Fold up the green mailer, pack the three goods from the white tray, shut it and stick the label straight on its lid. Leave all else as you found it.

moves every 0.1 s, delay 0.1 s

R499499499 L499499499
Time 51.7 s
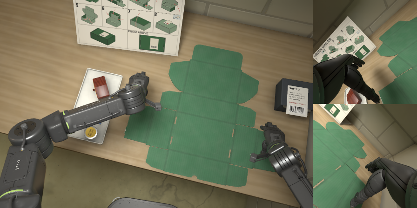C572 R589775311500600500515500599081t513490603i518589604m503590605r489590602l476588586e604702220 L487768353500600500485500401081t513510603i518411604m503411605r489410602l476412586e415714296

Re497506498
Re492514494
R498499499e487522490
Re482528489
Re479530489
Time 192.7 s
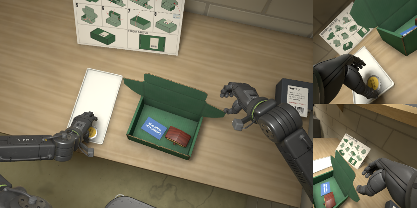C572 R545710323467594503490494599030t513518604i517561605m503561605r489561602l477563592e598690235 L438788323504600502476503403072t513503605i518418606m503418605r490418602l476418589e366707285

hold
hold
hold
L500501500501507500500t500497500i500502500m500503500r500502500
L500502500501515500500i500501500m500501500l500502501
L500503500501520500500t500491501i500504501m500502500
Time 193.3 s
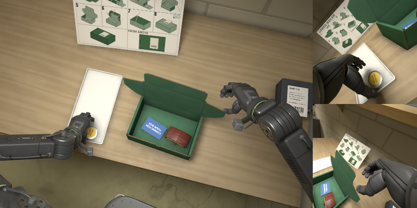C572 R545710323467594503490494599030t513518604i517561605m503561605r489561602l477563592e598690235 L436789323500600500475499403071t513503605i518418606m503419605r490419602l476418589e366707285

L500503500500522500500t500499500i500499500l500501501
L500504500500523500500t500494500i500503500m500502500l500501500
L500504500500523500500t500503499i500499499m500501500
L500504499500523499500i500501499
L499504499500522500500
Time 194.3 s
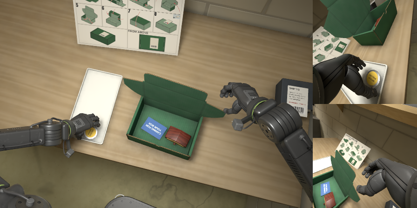C572 R545710323467594503490494599030t513518604i517561605m503561605r489561602l477563592e598690235 L436793323500600500421499439066t513500604i518421605m503421605r490420602l477422591e365702285

L500504500500523500500
L500504500501522500500
L499504501501521500500
L500508500501519500500
L500512499500516500500
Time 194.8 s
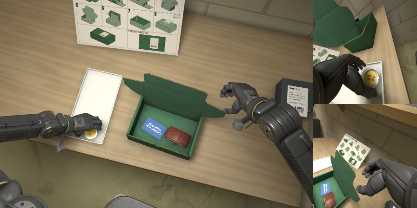C572 R545710323467594503490494599030t513518604i517561605m503561605r489561602l477563592e598690235 L436795323500600500406500465066t513500604i518421605m503421605r490420602l477422591e369698292

L501516498
L500516499
L500512499
hold
hold
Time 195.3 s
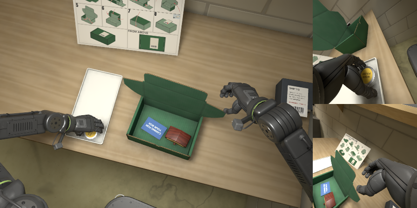C572 R545710323467594503490494599030t513518604i517561605m503561605r489561602l477563592e598690235 L436801323500600500402500482066t513500604i518421605m503421605r490420602l477422591e371702294

Lt500496500i500504500m500503500r500502500l500503501
Lt500490500i500510500m500508500r500508500l500508501
Lt500487500i500514500m500512500r500511500l500511501
Lt500488500i500508500m500512500r500512500
Lt499500500i500502500m500505500r500505500
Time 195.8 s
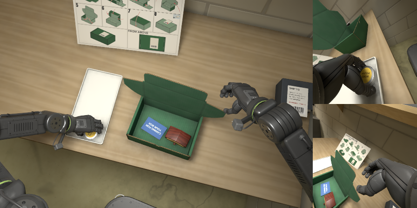C572 R545710323467594503490494599030t513518604i517561605m503561605r489561602l477563592e598690235 L436801324500600500402500481050t513492604i518430605m503428605r490427602l478431593e372703294

Lt500499500m501500500r500505500l499499499
Lt500492500i500504500m500501500r500504500l499501499
Lt501484499i500507500m500502499
Lt501481498i500509499m500504499l500501500
Lt501483498i499510499m500505499
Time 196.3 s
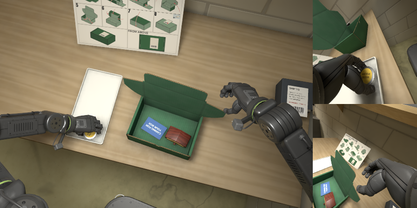C572 R545710323467594503490494599030t513518604i517561605m503561605r489561602l477563592e598690235 L436801324500600500402500481047t512491605i518431605m503431606r490436602l477435591e372702294

Li499512499m500507499r500502500l500501500
hold
hold
L503478498501500499500i500511499
L508458498502499497500
